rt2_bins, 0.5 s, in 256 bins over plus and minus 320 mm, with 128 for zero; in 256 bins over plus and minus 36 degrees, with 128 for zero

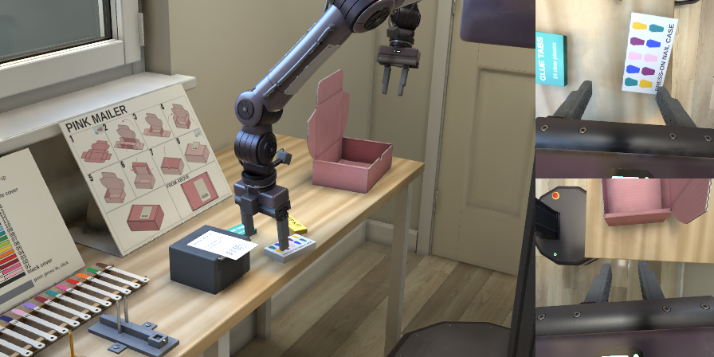R 403 -230 185, -5 42 -91, 99 12 0, 34. L 365 511 42, -3 -16 -99, -98 18 0, 84. Base. Camera -362 1713 713, 48 -80 -36, -85 -52 1

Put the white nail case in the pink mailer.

0 128 128 128 128 128 128 176 117 120 128 128 128 122 60 128 128 128
